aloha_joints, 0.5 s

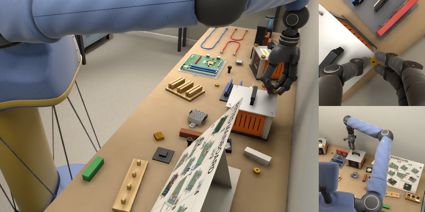R joints 102 21 -104 72 -84 13 124, 927 -127 138, 0 0 -100, 96 27 0, 8, tips 0 -16 177, 15 15 178, -15 16 178. Torso joints 649. Base. Camera 463 -979 662, 4 82 -57, 100 -4 1
[1.773, 0.372, -1.814, 1.256, -1.467, 0.225, 2.173, 0.06, 0.000, -0.016, 0.177, 0.015, 0.015, 0.178, -0.015, 0.016, 0.178, 0.649, 0.000, 0.000, 0.000]

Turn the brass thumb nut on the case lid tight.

[1.791, 0.369, -1.847, 1.266, -1.441, 0.246, 2.621, 0.07, 0.000, -0.017, 0.177, 0.015, 0.017, 0.178, -0.015, 0.017, 0.178, 0.648, 0.000, 0.000, 0.000]
